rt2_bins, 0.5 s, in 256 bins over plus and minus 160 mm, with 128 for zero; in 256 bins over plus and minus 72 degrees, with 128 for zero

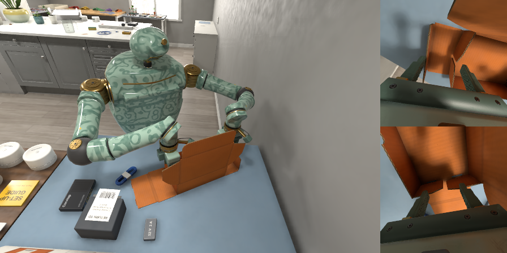R 483 -57 84, 1 0 -100, 100 -7 1, 69. L 506 218 87, 0 -2 -100, -6 -100 2, 80. Base. Camera 922 -243 690, -66 41 -63, 49 87 5

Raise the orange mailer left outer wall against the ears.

0 128 128 128 128 128 128 92 126 96 106 128 128 128 70 128 128 128
